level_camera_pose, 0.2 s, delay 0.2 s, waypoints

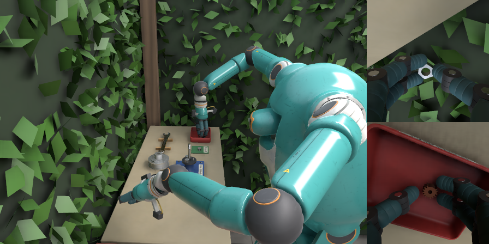R 81 630 1353, 1 100 0, 34 0 -94, 20, tips 0 -19 146, 12 18 147, -12 18 147. L -170 558 742, -63 61 48, -71 -22 -67, 6, tips 0 13 145, 12 -9 147, -12 -12 146. Base. Camera 652, 0 39 92, 100 1 0
R520658588501600500534500406020t500500500i500500500m500500500 L457640436437561548429478433006t500500500i500500500m500500500 B500500500

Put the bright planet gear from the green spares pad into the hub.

R520653588501600500534500406020t500501500 L458640436437561547429479433000t500492497i500506497m500507497
